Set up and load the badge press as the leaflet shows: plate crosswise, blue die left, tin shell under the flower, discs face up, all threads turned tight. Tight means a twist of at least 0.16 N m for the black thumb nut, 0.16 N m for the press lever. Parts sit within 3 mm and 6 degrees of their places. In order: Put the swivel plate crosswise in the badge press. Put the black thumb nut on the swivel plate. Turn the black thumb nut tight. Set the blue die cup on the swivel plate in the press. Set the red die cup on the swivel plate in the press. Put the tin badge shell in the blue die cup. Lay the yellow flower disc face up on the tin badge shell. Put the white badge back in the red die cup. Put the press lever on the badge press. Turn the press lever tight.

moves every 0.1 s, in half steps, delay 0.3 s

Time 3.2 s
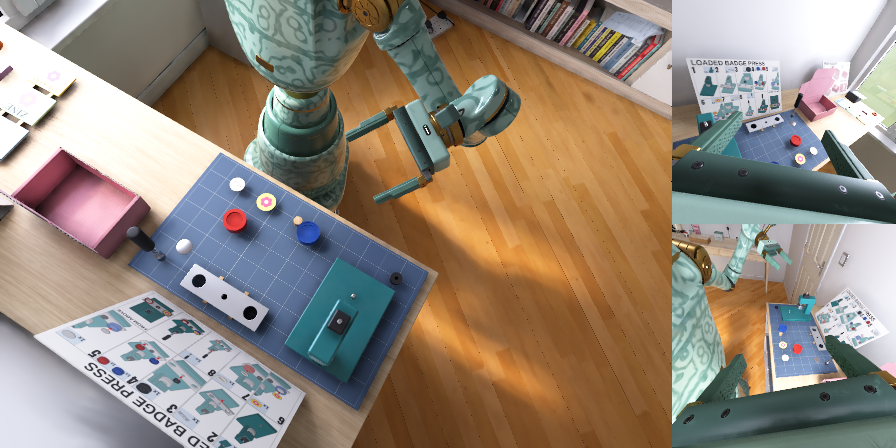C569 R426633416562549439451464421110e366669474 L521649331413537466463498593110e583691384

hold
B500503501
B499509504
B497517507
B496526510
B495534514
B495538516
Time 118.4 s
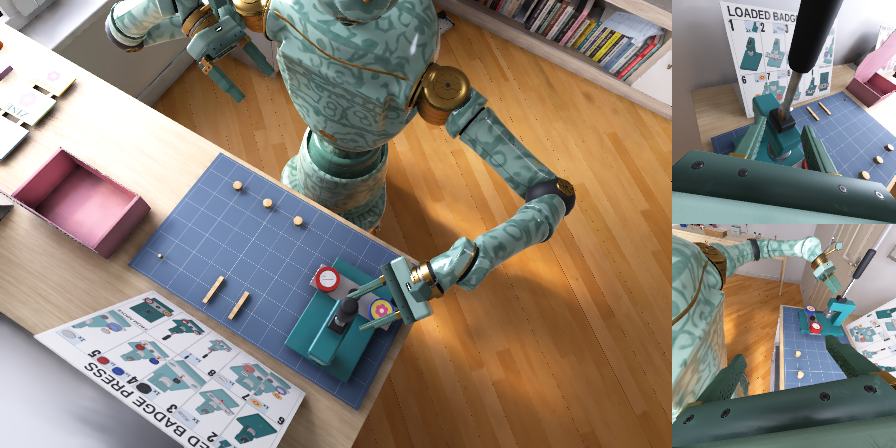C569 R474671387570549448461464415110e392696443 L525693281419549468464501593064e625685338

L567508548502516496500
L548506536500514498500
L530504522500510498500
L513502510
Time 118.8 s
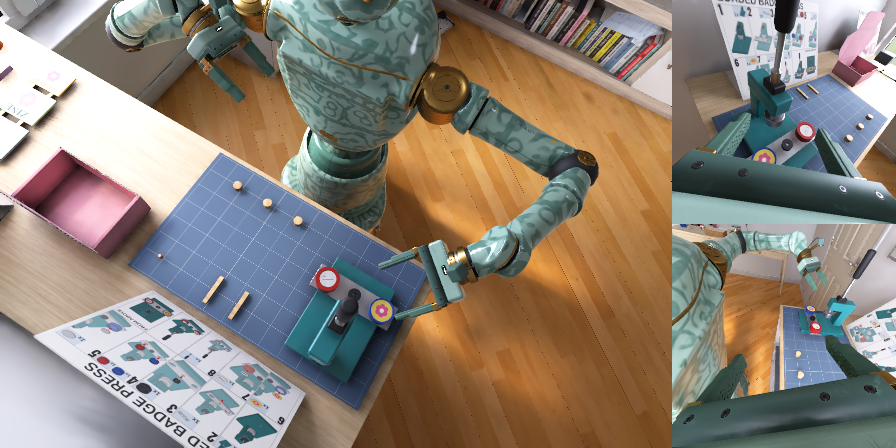C569 R474671388570549448461464415110e392696443 L542696292417551478475501597090e638681352

L503500504
hold
hold
hold
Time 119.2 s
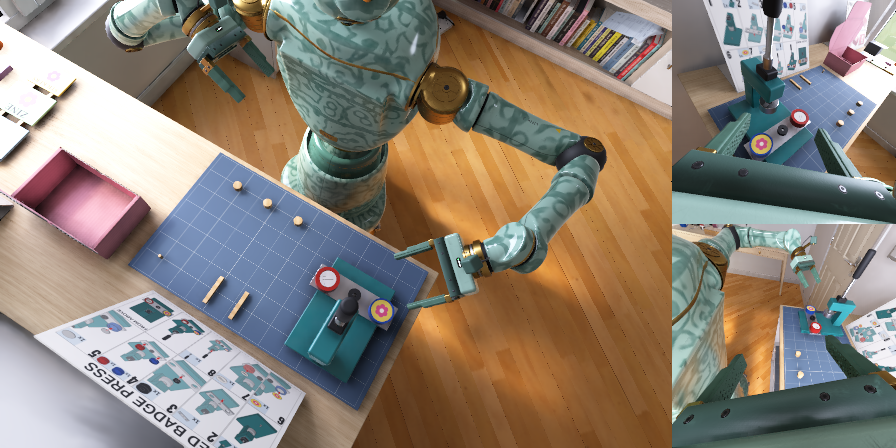C569 R474671388570549448461464415110e392696443 L547696296416552483480501598090e641678358

hold
hold
hold
hold
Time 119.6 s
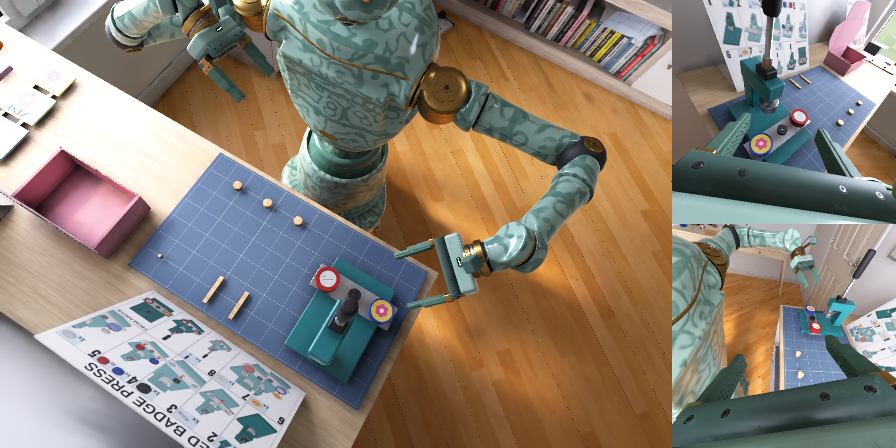C569 R474671387570549448461464415110e392696443 L547696296416552483480501598090e642678358

hold
hold
hold
hold
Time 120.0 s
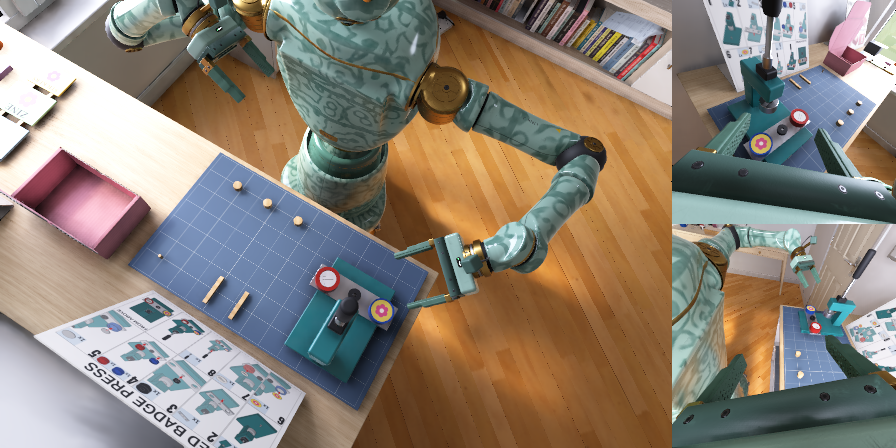C569 R474671388570549448461464415110e392696443 L547696296416552483480501598090e642678358

done
